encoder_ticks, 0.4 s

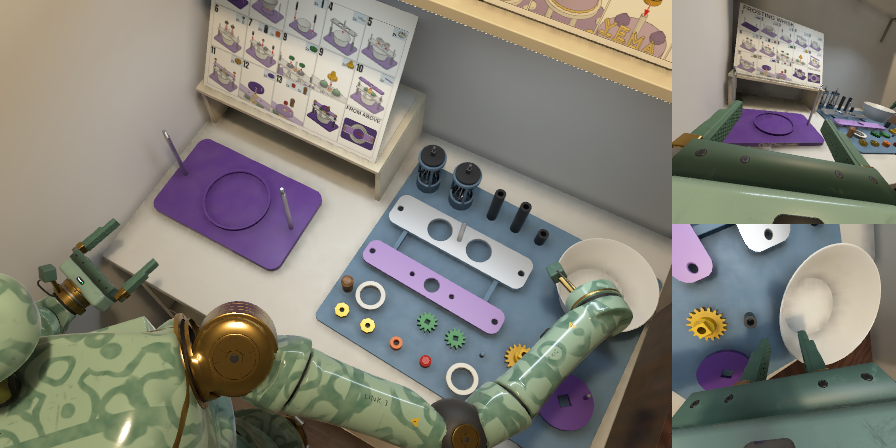R joints 126 135 -104 68 -136 84 -119, 16 -811 935, 16 -28 -95, 47 -82 32, 39. L joints -4 3 -26 110 88 -43 116, 390 -64 979, 48 -88 4, -88 -48 -1, 110. Torso joints 375. Base. Camera -190 -333 2025, 43 -9 -90, -29 -96 -4
3481,3588,865,2822,505,3004,697,39,2007,2077,1756,3305,3050,1563,3372,110,375,0,0,2048

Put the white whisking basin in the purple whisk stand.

3537,3569,802,2755,511,2943,694,39,2007,2077,1756,3306,3050,1563,3372,110,375,0,0,2048
